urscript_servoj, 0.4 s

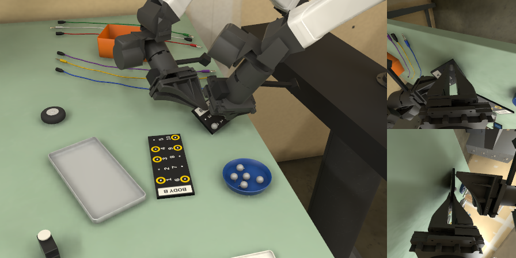R joints 12 53 74 50 30 -6, 448 -67 34, -16 86 -49, -25 45 86, 5. L joints 37 32 99 20 78 42, 397 -32 25, 25 -45 -86, 3 89 -45, 13. Camera 776 644 563, -32 -73 -60, -93 38 3
servoj([0.2124, 0.9315, 1.2843, 0.8765, 0.5158, -0.1050]) # right
rq_move(237) # right
servoj([0.6434, 0.5660, 1.7250, 0.3511, 1.3643, 0.7290]) # left
rq_move(212) # left

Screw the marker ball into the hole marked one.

rq_move(255) # right
servoj([0.7185, 0.5739, 1.6651, 0.3954, 1.3999, -0.0531]) # left
rq_move(217) # left
